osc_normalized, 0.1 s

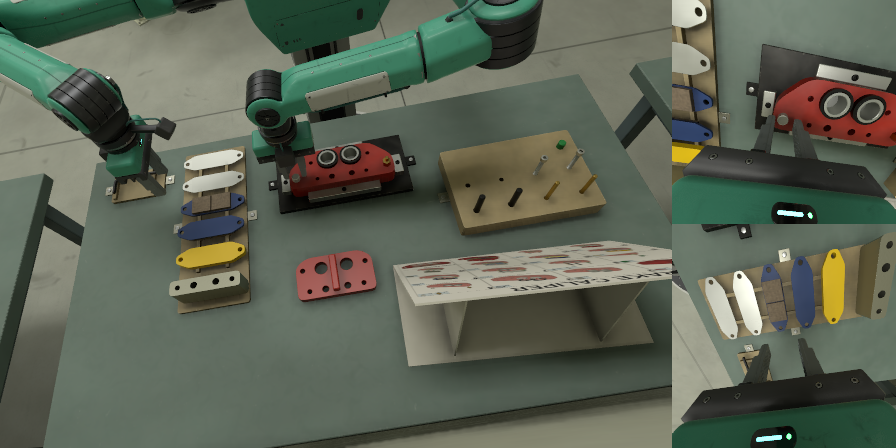R 409 -419 954, 0 0 -100, 99 -12 0, 41. L 421 -164 877, 0 0 -100, 12 99 0, 27. Base. Camera 918 -126 1541, -46 2 -89, 25 96 -11

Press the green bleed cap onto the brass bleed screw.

[0.000, 0.000, 0.000, 0.000, 0.000, 0.000, 0.25, 0.018, 0.095, 0.048, 0.000, 0.000, 0.000, 0.52, 0.000, 0.000, 0.000]
